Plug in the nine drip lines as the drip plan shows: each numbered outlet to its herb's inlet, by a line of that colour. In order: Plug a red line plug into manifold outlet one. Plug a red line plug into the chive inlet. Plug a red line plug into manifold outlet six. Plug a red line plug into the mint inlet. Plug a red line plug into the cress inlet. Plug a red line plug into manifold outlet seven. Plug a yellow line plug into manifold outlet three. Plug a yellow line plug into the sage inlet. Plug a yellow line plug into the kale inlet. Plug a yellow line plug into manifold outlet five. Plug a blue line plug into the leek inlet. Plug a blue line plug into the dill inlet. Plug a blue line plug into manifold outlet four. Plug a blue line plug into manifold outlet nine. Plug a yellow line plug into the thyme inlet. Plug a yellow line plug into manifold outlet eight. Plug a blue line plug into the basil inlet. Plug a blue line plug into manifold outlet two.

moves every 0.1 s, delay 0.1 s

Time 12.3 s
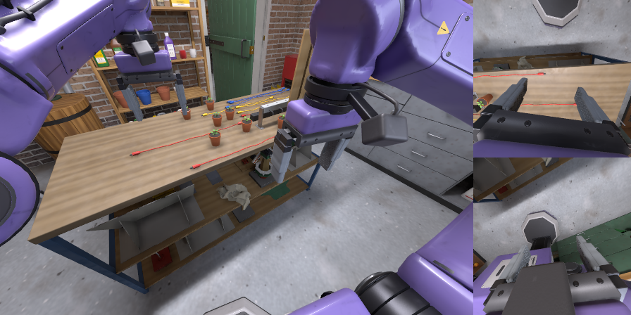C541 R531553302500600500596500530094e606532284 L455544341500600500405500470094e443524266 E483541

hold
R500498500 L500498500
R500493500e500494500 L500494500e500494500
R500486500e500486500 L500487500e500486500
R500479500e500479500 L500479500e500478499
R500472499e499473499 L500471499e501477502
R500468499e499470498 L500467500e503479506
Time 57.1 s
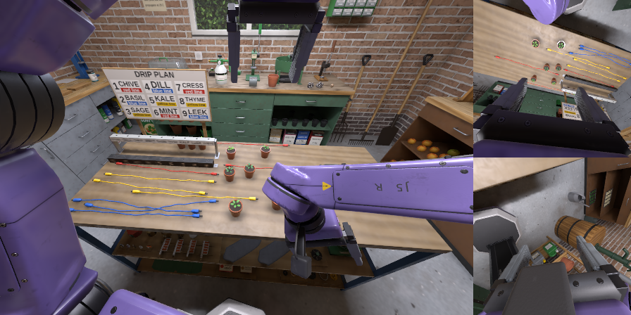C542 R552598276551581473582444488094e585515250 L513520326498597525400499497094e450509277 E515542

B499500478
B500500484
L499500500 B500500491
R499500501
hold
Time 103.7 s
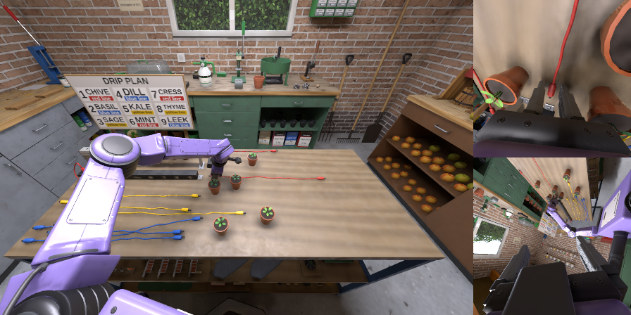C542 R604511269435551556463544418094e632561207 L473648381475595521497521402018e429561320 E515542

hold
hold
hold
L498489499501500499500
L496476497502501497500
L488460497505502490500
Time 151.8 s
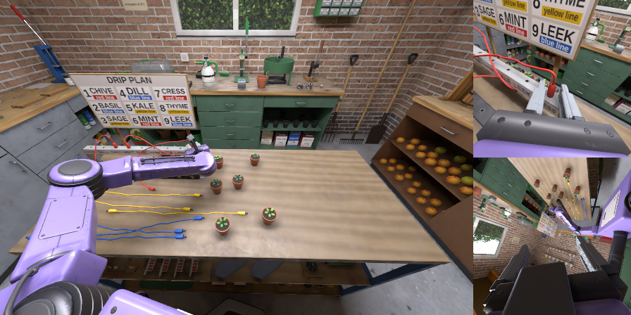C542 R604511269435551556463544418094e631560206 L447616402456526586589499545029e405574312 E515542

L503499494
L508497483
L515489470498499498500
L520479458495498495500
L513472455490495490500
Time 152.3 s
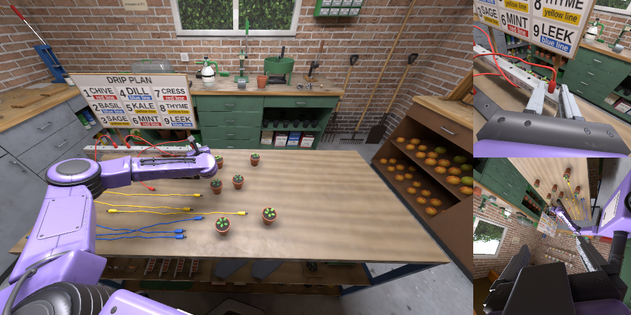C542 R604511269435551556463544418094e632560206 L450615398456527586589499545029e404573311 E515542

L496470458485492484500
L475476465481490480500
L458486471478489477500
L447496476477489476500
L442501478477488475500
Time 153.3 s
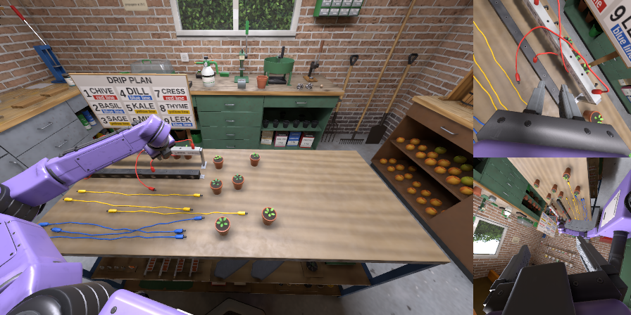C542 R604511269435551556463544418094e631560206 L422606372472585544568485572029e381571288 E515542

L456521481478488476500
L464531483477489476500
L471543485477489476500
L480552488479489477500
L487556491481490479500
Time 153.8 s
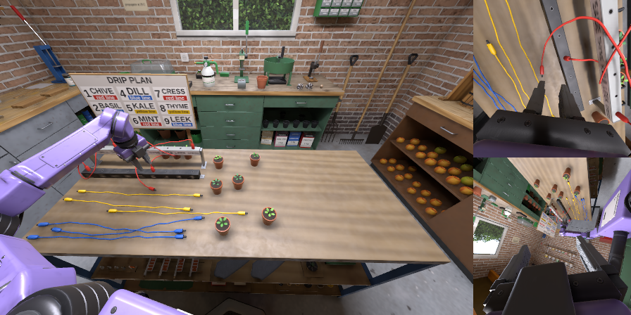C542 R604511269435551556463544418094e631560206 L405616365501599510550491586029e377573281 E515542

L494550493485492483500
L498540496489494488500
L500526498494496493500
L500513499
L500505499
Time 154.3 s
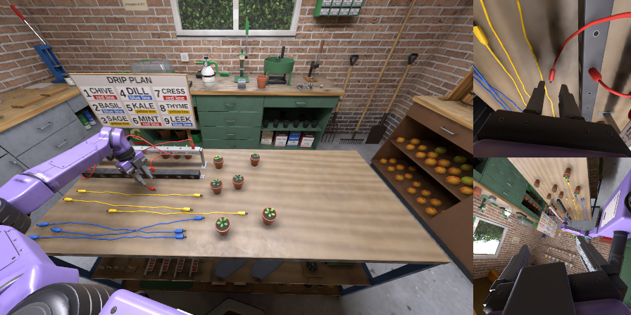C542 R604511269435551556463544418094e632560206 L402636362523597491539499592029e378575284 E515542

hold
hold
hold
hold
L501510500500500500491
L501520499
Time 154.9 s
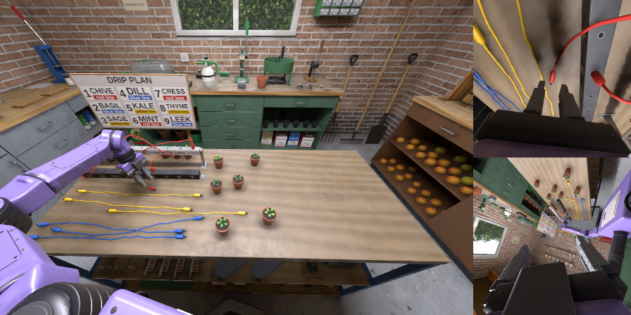C542 R604511269435551556463544418094e631560206 L402637362524597490538500592029e378575284 E515542

L500528499
L500529499500499500500
L500525500
L500519500
L500511500
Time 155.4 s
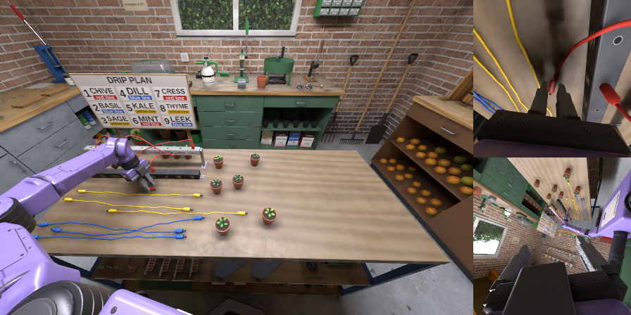C542 R604511269435551556463544418094e632560206 L402647362524596490538500593020e379576285 E515542

L500505500
hold
hold
L500502500500500500479
hold
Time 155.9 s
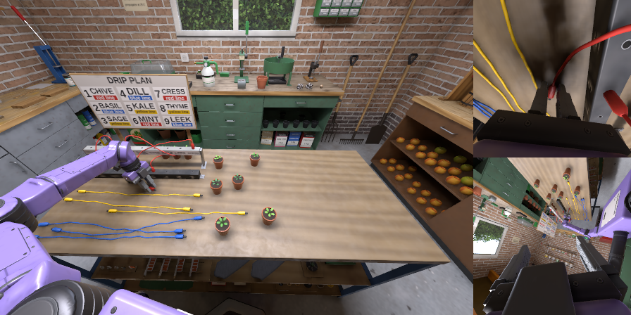C542 R604511269435551556463544418094e631560206 L402649362524597491537500593020e379577286 E515542

hold
hold
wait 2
L500489501502500500500
L500477502505500502500
L499467504513499505500
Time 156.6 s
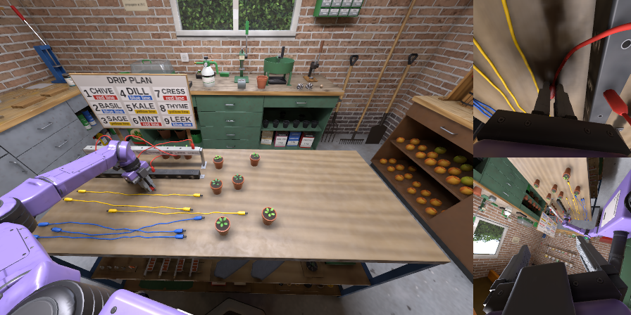C542 R604511269435551556463544418094e632560206 L402648362524597492537499593013e379577285 E515542

L497467505522497509500
L496472506528496513500
L496478507531496515500
L496483508531497517500e488501462
L497486508530497518500e491500466
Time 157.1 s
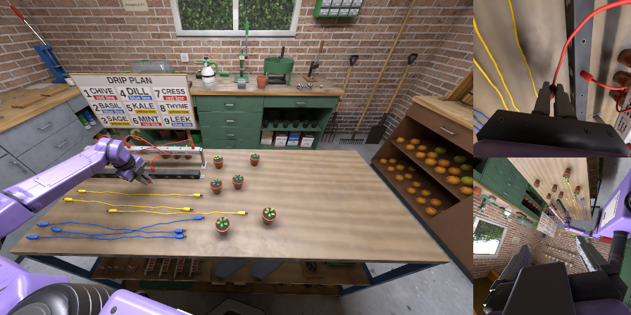C542 R604511269435551556463544418094e631560206 L400636364508597525536474590013e373577272 E515542

L498487507529499520500e493498473
L499487505527500522500
L499487504526502524500
L500487503524504525500
L502488502522507526500
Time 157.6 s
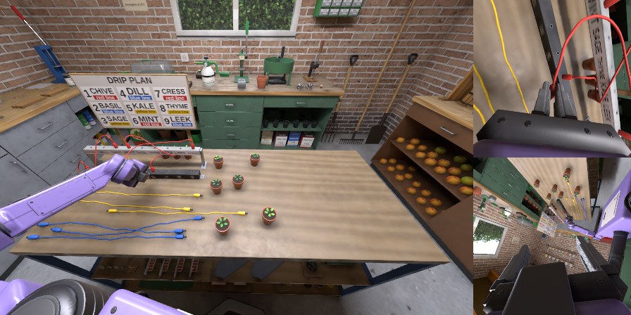C542 R604511269435551556463544418094e631560206 L399631367481578560547453575013e370577261 E515542

L504488502520510527500
L506488501517514527500
L508489500514517527500
L510491499512521526500
L511492499510523525500
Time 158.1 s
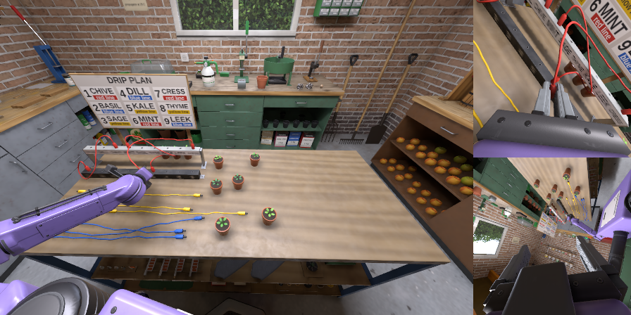C542 R604511269435551556463544418094e631560206 L401626367470549582575460552013e370576257 E515542

L512493499509526522500
L513493500508528520500e500494478
L514496501507529518500e499494480
L515499503506530517500
L517506509506531515500
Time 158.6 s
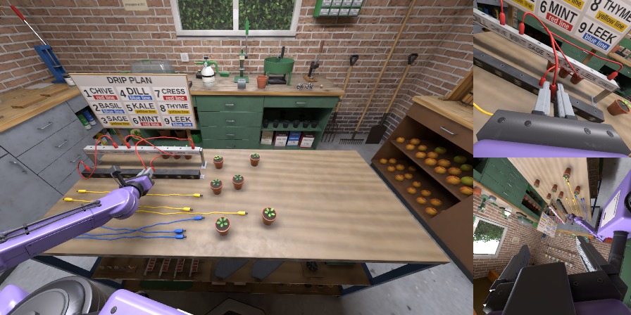C542 R604511269435551556463544418094e631560206 L407624367491531594597482515013e370575250 E515542

L517513516506531513500
L517522527504527510500
L516526536503521507500
L513521537501513504500
L509513531
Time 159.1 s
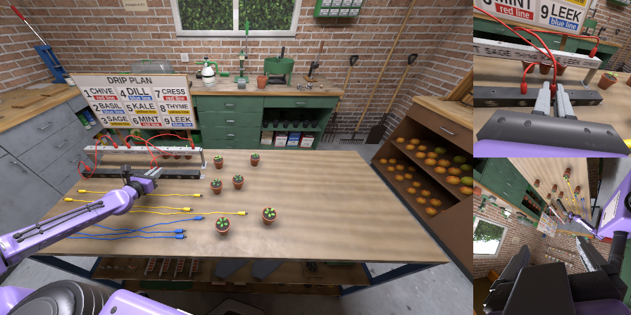C542 R604511269435551556463544418094e632561206 L414630376523526594597498477013e370580254 E515542

L505505519
hold
hold
hold
hold
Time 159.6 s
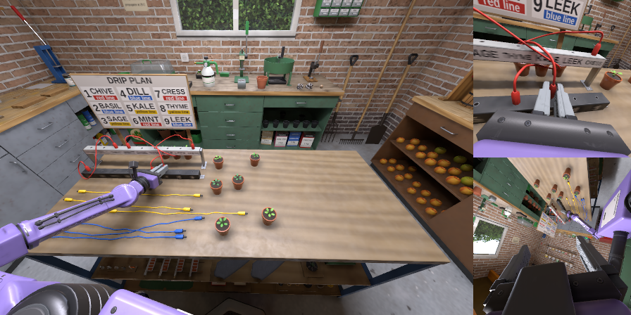C542 R604512269435551556463544418094e631561206 L415633383526526593596499473013e371581263 E515542

hold
L500501501
L499502502
L499504502
L499506501
L500508500
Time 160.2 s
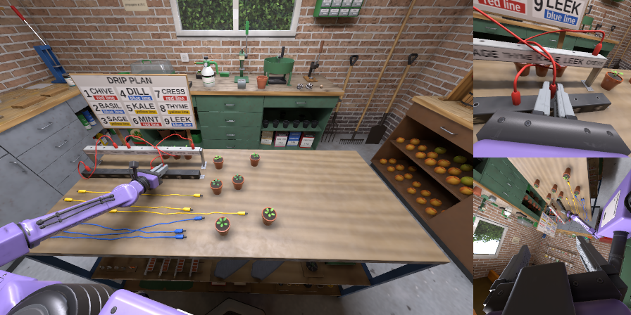C542 R604512269435551556463544418094e631561206 L415633383526526593596499474013e371581263 E515542

L500508500
L500506500
L500505500
hold
hold
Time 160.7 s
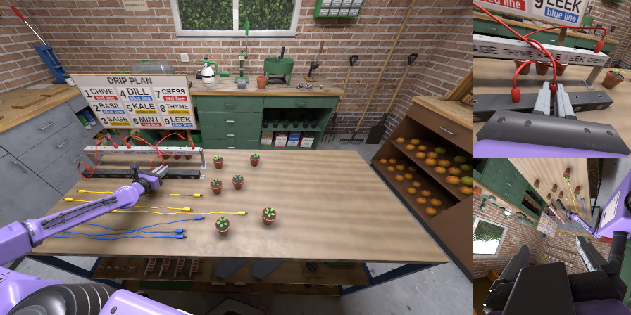C542 R604512269435551556463544418094e631561206 L415635383526525593596499474013e371581265 E515542

hold
hold
L500506500499500501500
L500511501498500501500
L500514501
L500516501497500501500
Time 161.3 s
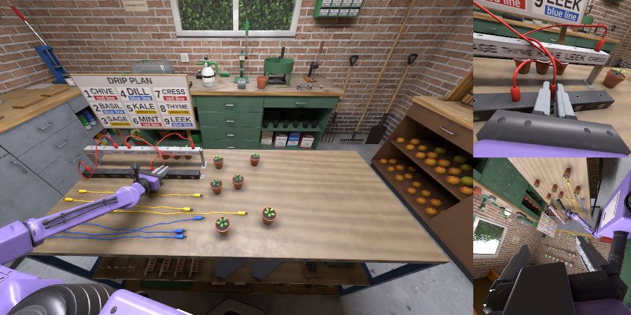C542 R604512269435550556463544418094e631561206 L415636384525525593597500474013e371581266 E515542

L500516501
L500511501
L500505501498500500500
L500500501499501500500
L500499501
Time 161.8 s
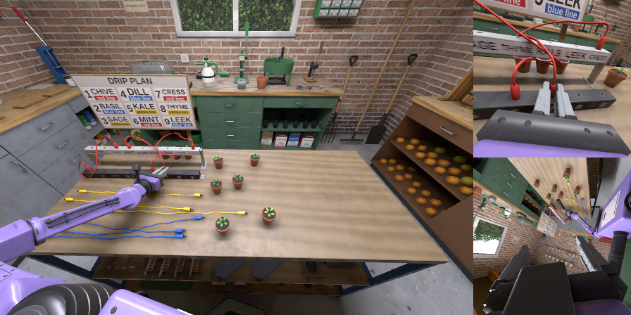C542 R604512269435550556463544418094e631561206 L415637384525525594597500474013e371581267 E515542

L500498501
L500498501500500500500
hold
hold
hold
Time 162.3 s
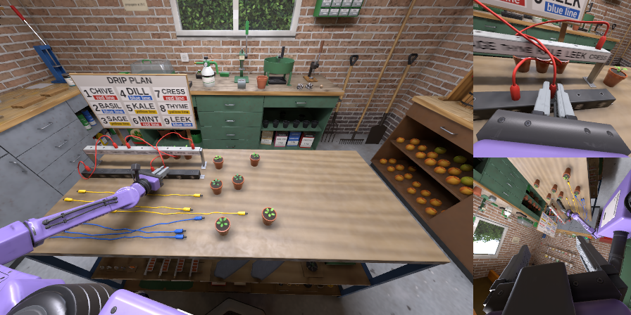C542 R604511269435551556463544418094e632561206 L415637383526526593596500473013e372581265 E515542

L500498501501500500517
hold
L500500500
hold
L498499493
